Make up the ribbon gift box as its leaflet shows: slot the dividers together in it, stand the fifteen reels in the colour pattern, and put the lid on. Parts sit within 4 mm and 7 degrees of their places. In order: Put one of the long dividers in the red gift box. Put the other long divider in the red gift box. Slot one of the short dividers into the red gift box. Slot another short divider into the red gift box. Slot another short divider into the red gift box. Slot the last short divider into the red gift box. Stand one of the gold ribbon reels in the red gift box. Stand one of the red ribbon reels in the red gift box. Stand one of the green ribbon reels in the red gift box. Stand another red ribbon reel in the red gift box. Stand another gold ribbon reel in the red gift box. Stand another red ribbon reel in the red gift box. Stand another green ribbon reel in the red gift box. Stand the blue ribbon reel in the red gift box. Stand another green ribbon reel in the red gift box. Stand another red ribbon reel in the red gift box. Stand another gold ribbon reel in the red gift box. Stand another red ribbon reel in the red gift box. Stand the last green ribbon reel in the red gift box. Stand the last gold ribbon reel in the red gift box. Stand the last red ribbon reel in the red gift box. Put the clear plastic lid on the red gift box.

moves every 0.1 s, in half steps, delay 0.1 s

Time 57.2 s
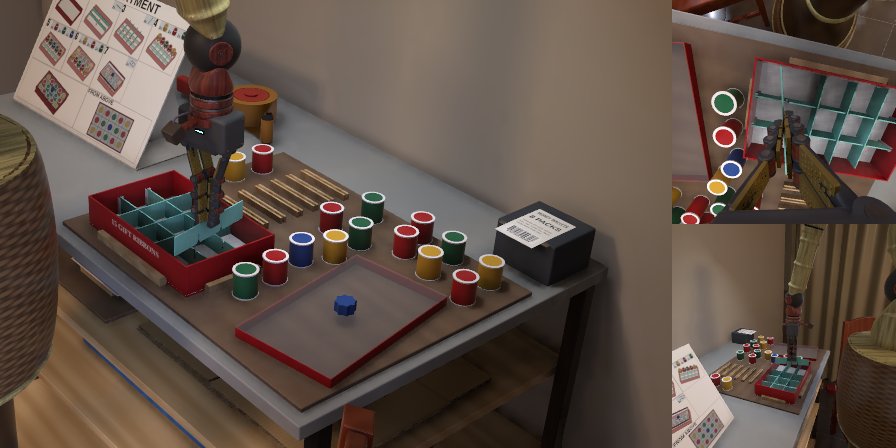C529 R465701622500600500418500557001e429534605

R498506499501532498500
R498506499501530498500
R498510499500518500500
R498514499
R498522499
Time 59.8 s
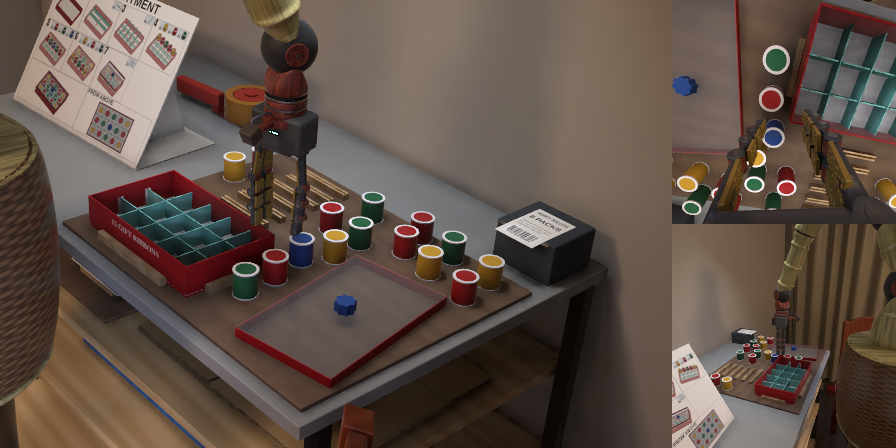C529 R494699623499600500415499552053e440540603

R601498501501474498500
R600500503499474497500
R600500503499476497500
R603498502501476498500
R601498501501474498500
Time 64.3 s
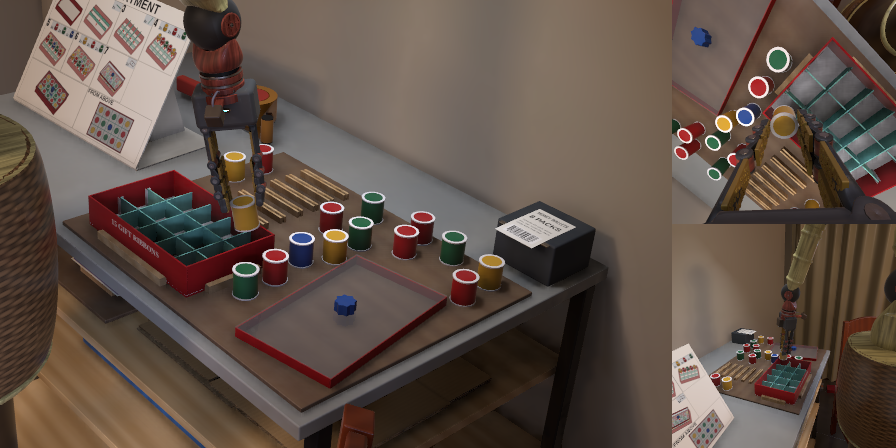C529 R476692626518598500402518505039e422531604

hold
R498518496e521514512
R498538496e530528515
R499544497e528536516
R498538499
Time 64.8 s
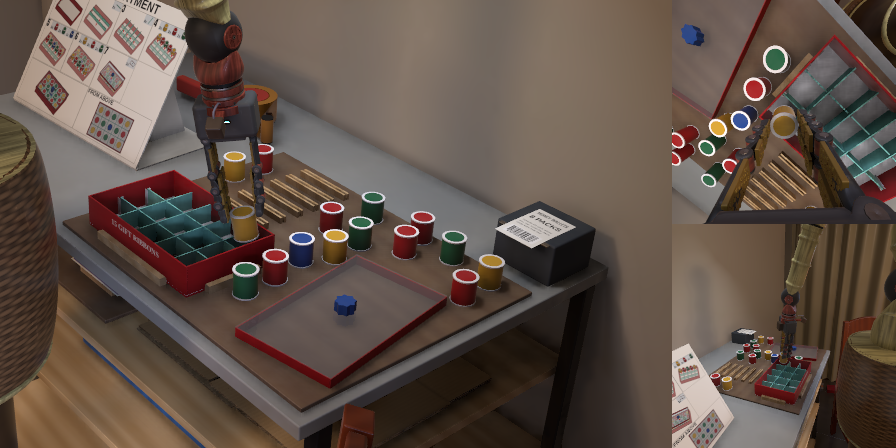C529 R476698626517599499402517505039e425534606

R498526499501500498500
R498520499
R498518499
R501518498500500500510
R501510498500500500506
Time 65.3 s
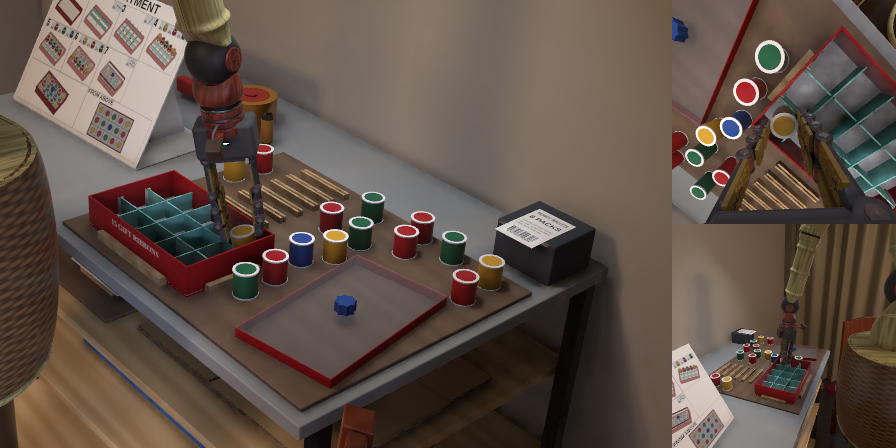C529 R477706626517598500402517505039e428541607

R498502499
hold
hold
hold
R498496499499500497500
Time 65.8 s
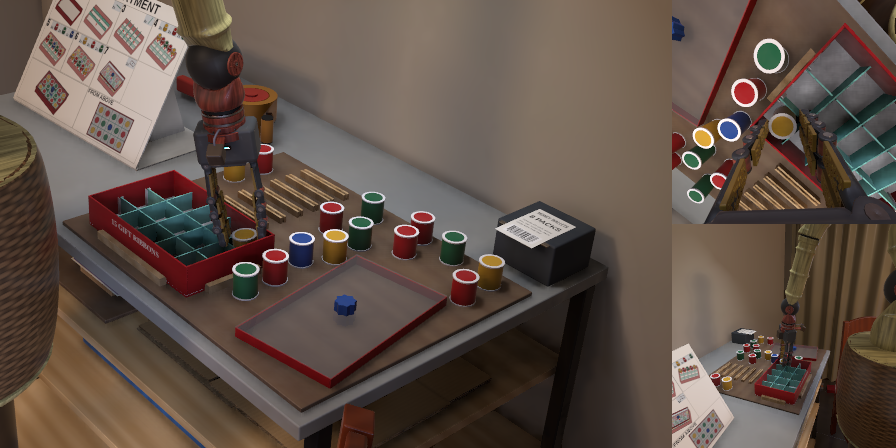C529 R477707626517599500402517505045e429543608

R497490498499500490500
R494482499500500484500
R498484499501500487500
R507492500500500493500e491508499
R513498501
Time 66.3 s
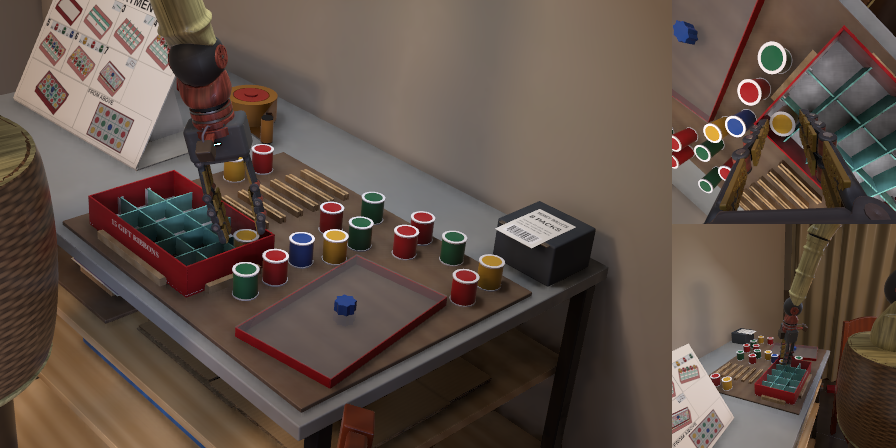C529 R477705626526597500404526505045e418545604

hold
hold
hold
hold
hold
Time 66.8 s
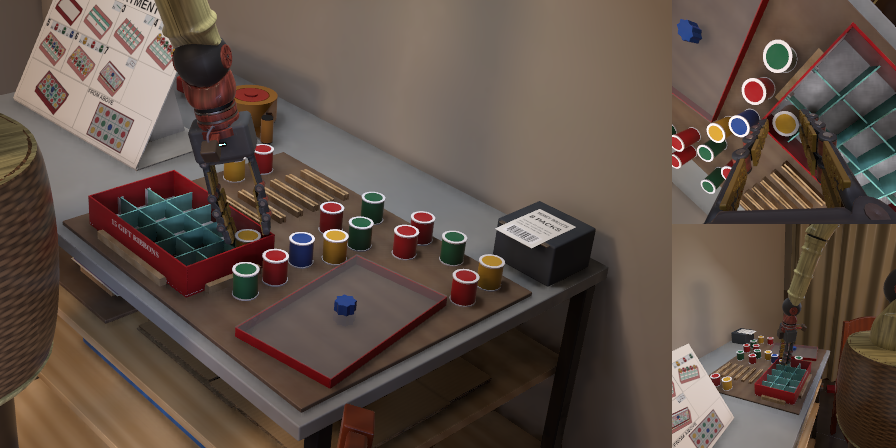C529 R478705626526597499404526505045e420545604

R505474503500500500508
R521454508501502503500
R553460512500506507500
R581484515500508512500e577498522
R603498518502510513500
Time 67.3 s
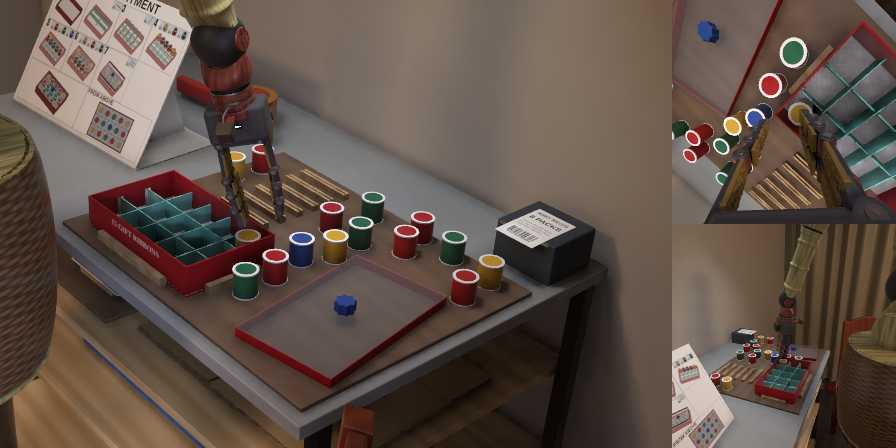C529 R486698628523597499403523508046e425539606

R609498520502512513500
R609498520503512511500
R606498520503510511500
R605498519503510511500
R606498520503510511500
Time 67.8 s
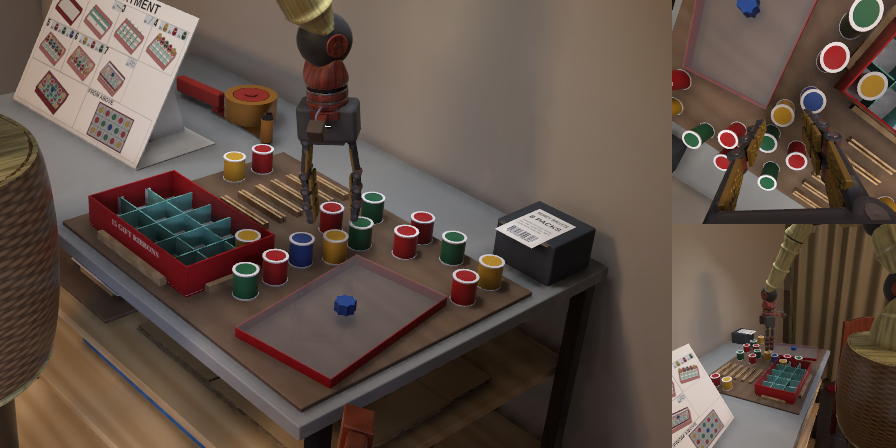C529 R515699633510599499402510518053e445547609

R606500520501512510500
R602500520502510508500
R579498516503508506500
R552498510502506504500
R525496505
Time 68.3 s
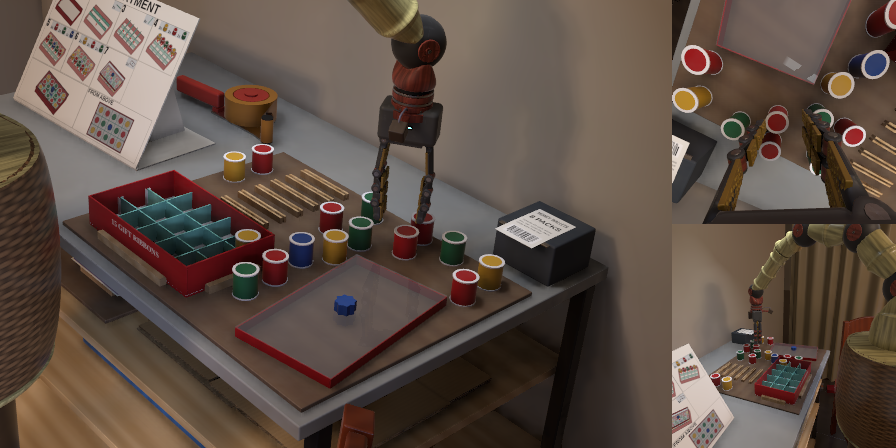C529 R541700638500600500404500526053e461565610

hold
R497494501
R497494501501500498500
hold
R498498499
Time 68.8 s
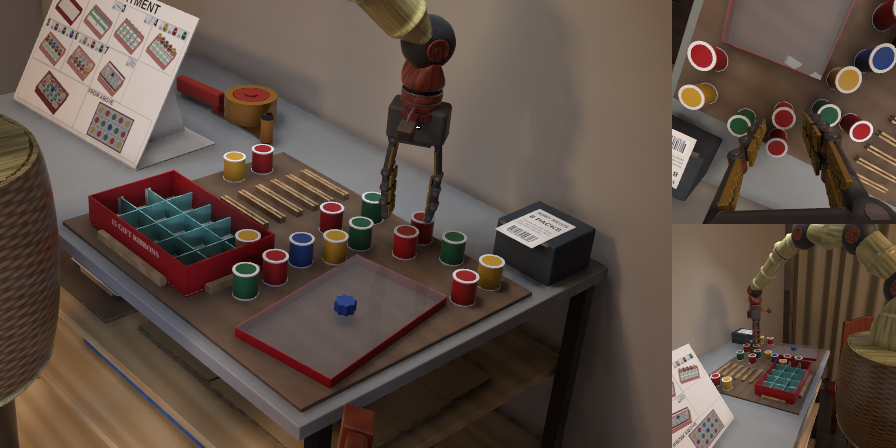C529 R543700639500600500404500527053e463567610

R498514499
R497532501500500500477
R496538500
R496530500
R498514499
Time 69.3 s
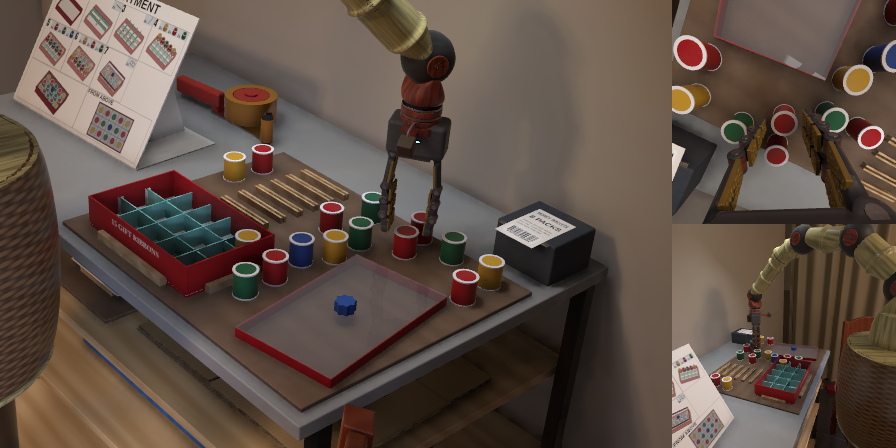C529 R543707639500600500404500527053e465572611

hold
hold
hold
hold
hold
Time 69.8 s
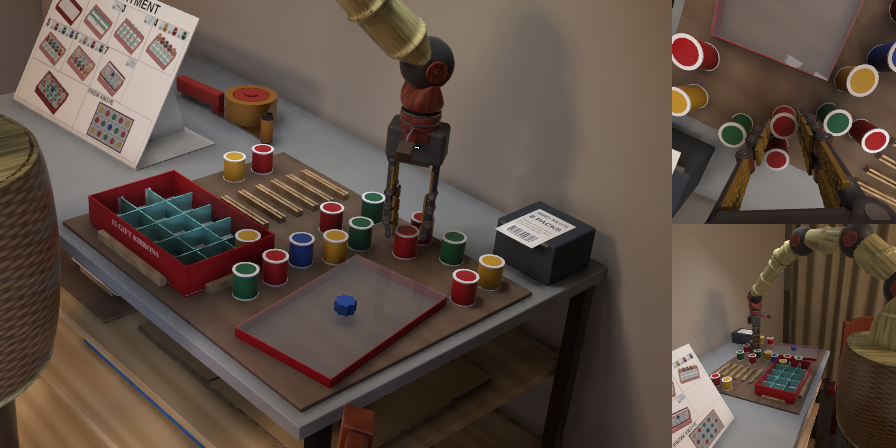C529 R543708639500600500404500527039e465573611

hold
hold
R496494500
R495494501
hold
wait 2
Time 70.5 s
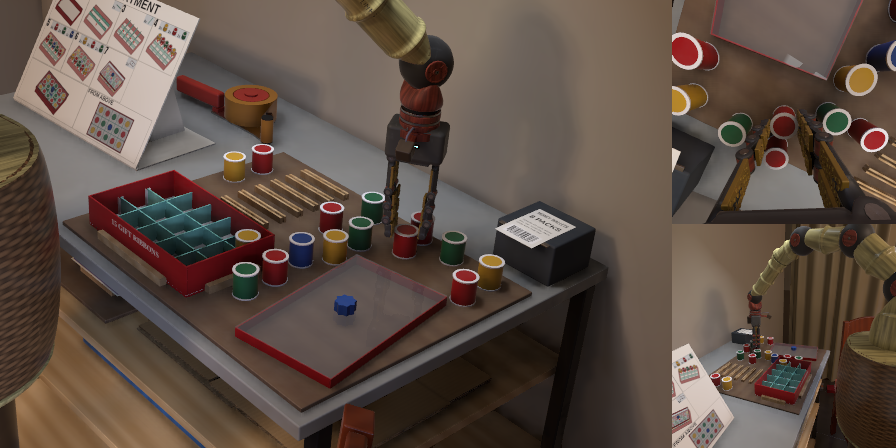C529 R543708639500600500404500527039e465573611

R498470499
R497440498
R487414499
R467414497
R437438498
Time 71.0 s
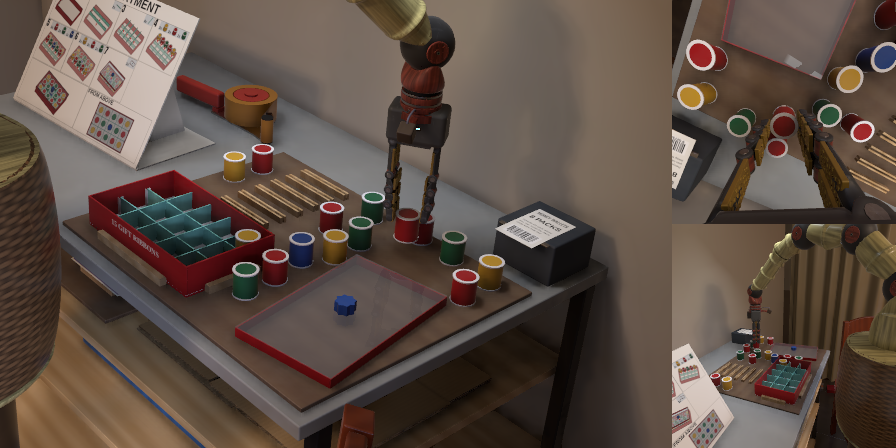C529 R542698639501600501404500527039e462565610

R408472495
R395494494
R394496496
R394498496
R394500496
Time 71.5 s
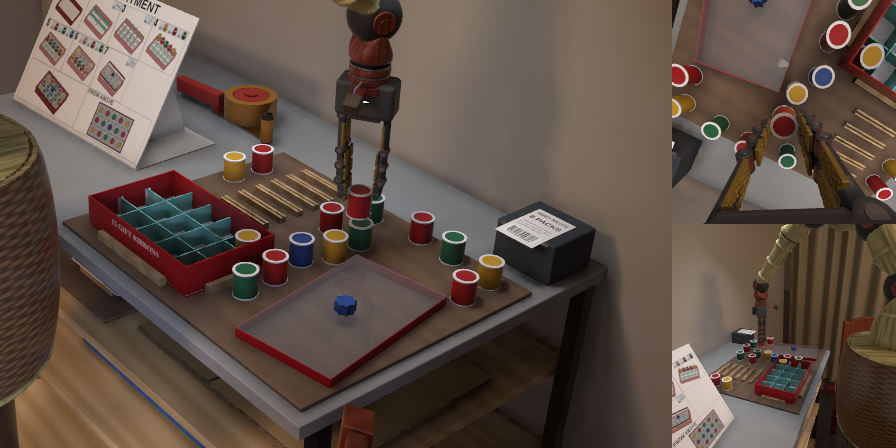C529 R520691638501600501404501527039e449548609

R394500496
R394500496
R393500493
R394500496
R398500496
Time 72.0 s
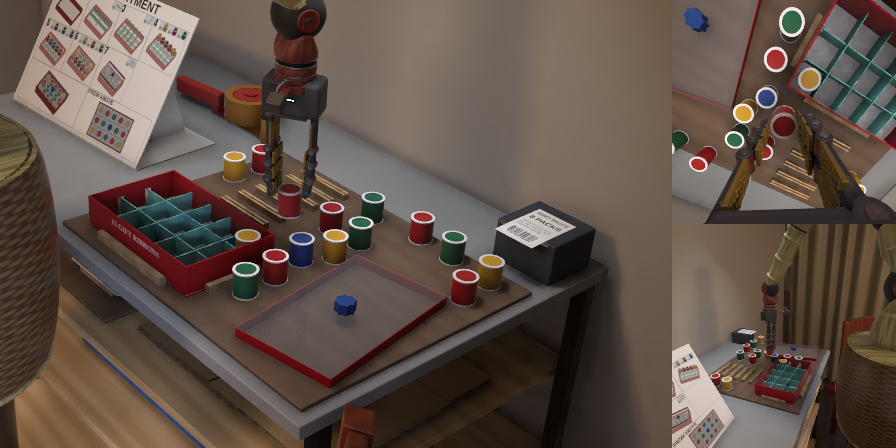C529 R492692637501600501404501527039e435538609

R405500496
R429498495
R451498497
R478498499
hold
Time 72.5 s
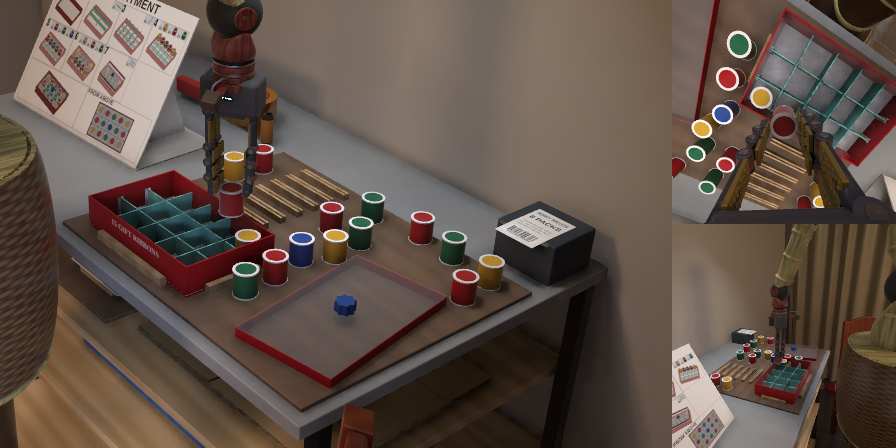C529 R471692636501600500404501527039e425532609

hold
hold
R497496498
hold
hold
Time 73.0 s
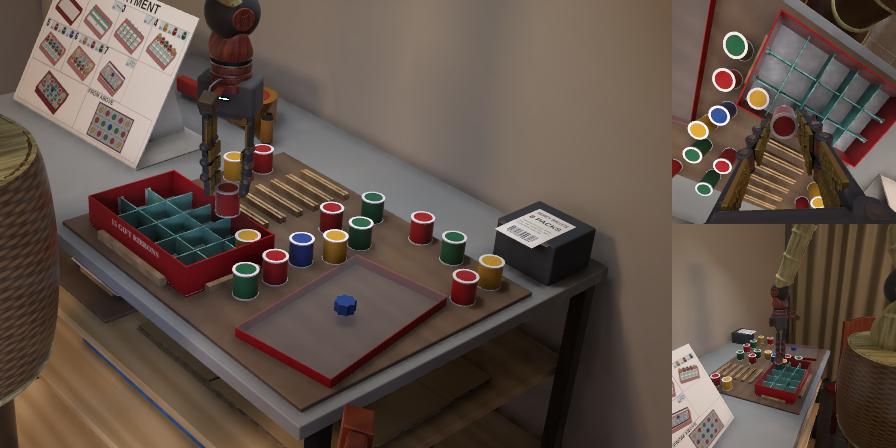C529 R470692636500600501404500527039e425532609

R497498498
hold
hold
hold
R499522497
R499548497
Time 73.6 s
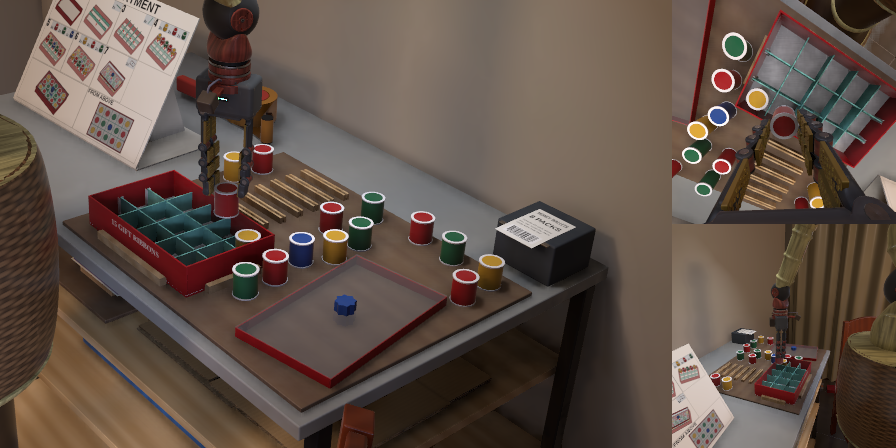C529 R470692636500600500404500527039e425532609

R499558497
R500548500
R498536499
R497524498501500498510
R497514498501500498505
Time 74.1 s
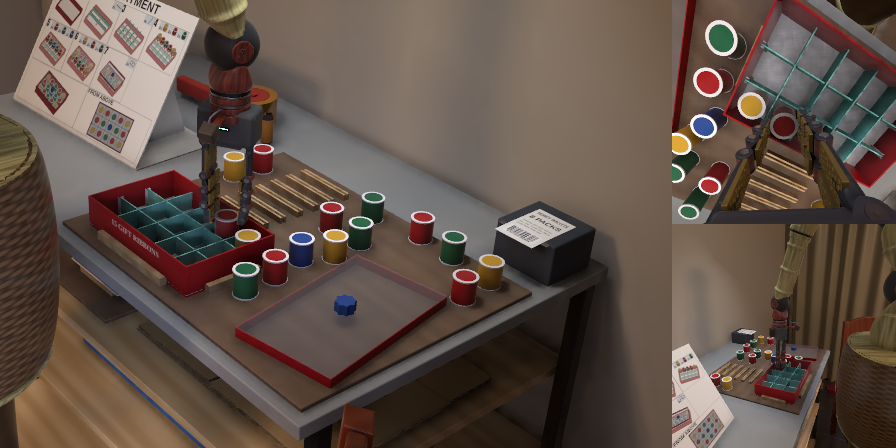C529 R470706636500600500404500527039e432541613

R498506499
hold
hold
R498498499
hold
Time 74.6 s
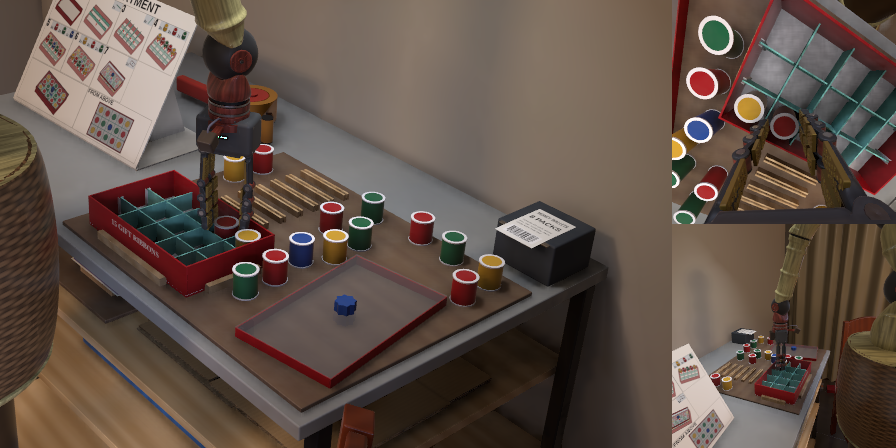C529 R470708636500600501404500527044e433543614

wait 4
R500498500
hold
hold
hold
R501472498500500500509
R508448502
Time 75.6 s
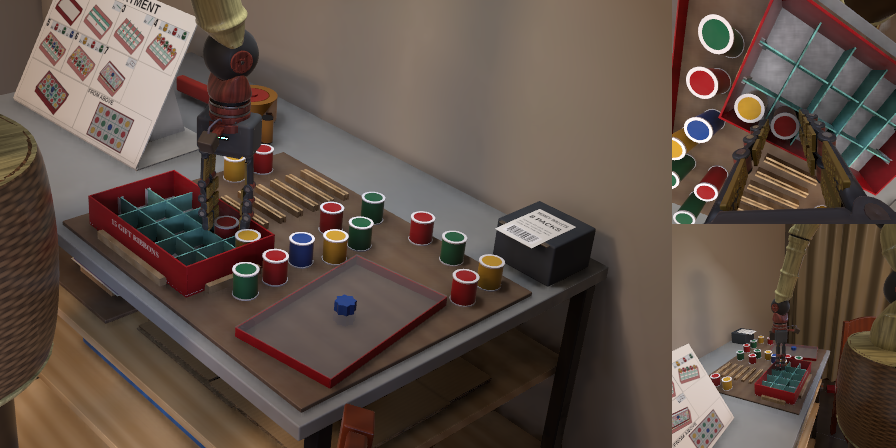C529 R470708636500600501404500527044e434543614

R536446518
R565462536
R585482545
R589496545
R589500545
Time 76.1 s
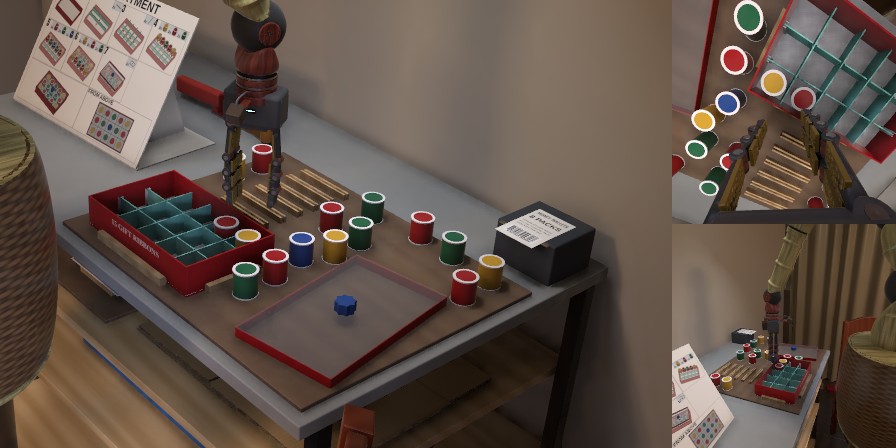C529 R483699642500600501404500527053e434541614

R589498545
R588498544
R586498543
R587498546
R587500546
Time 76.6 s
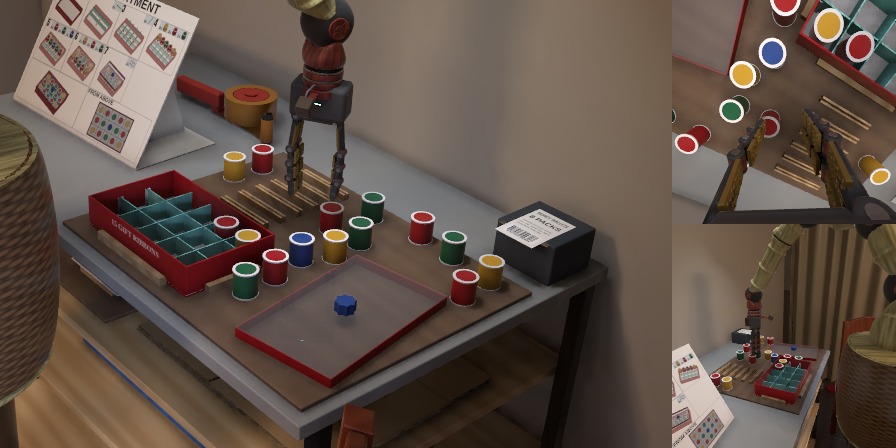C529 R507699655499600500404499527053e446552620

R583500544
R576498540
R558496532
R536498518
R514496508
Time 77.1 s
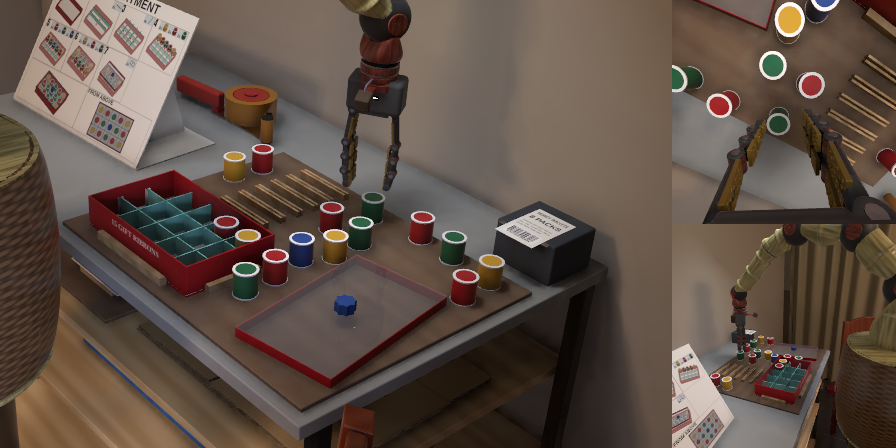C529 R528700666499600500404499527053e455566625

hold
R497494501
hold
R497502501
R497518501
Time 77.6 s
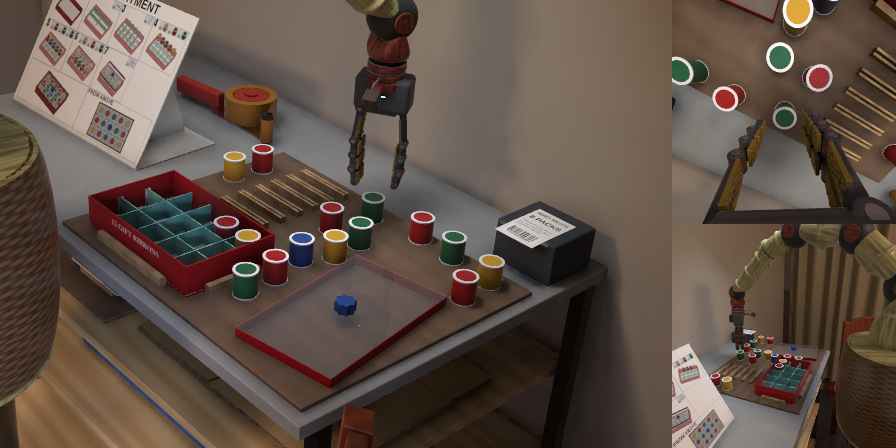C529 R531700667500600501404500527053e456568625

R496534500500500500477
R496536500
R496528500
R497510501
R497500498
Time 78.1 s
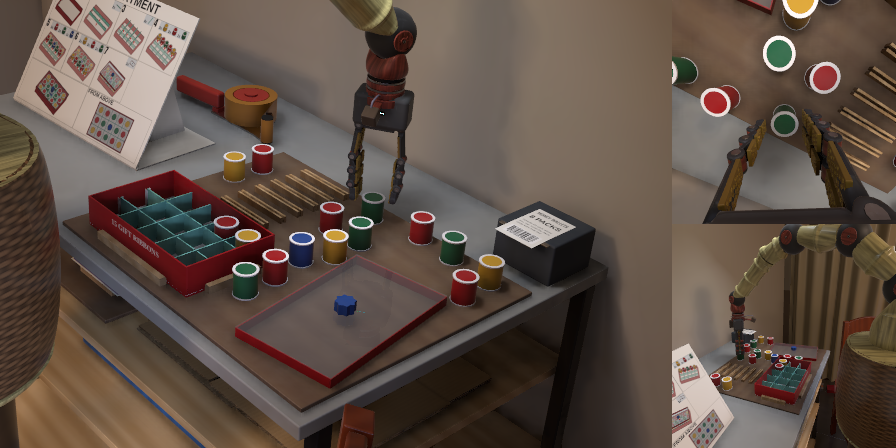C529 R531708667500600500404500527053e458573626

hold
R497496498
hold
hold
R497472501
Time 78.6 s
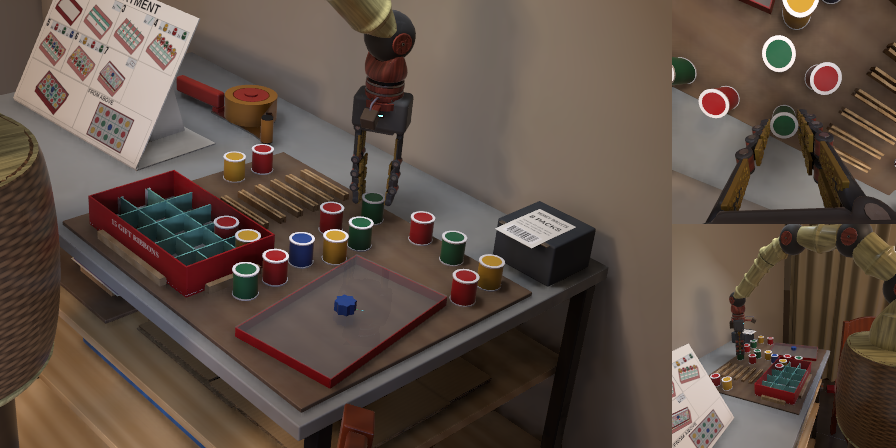C529 R530708667500600501404500527039e458573626

R496444500
R488416497
R471412490
R441436482
R413470475
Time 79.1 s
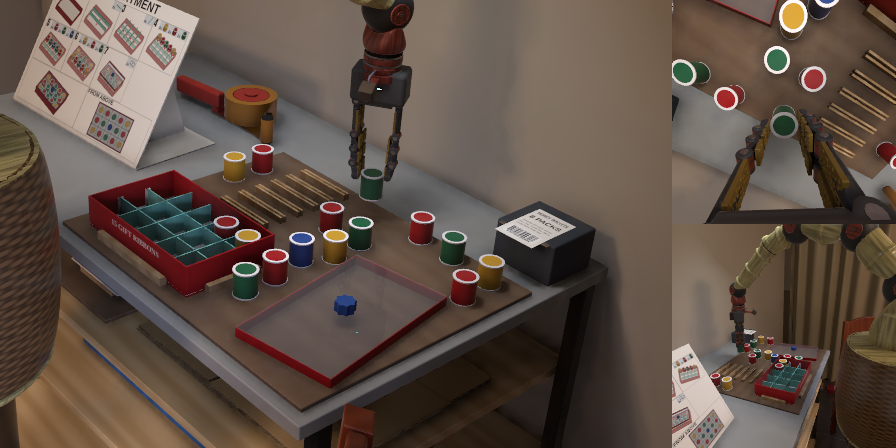C529 R528694666501600501404501527039e453561624

R399494471
R399496471
R397500470
R398500468
R400500469
